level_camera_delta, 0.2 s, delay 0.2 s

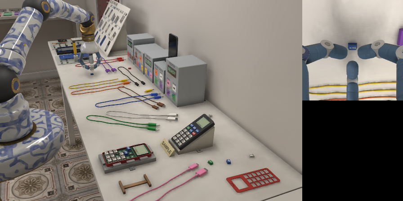R -296 540 1419, 1 100 0, 97 -1 -25, 18, tips 0 -17 133, 15 8 133, -15 8 133. Base. Camera 567, 0 45 89, 100 0 0

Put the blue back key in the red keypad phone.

R500504500500501500499t500500500i500500500m500500500
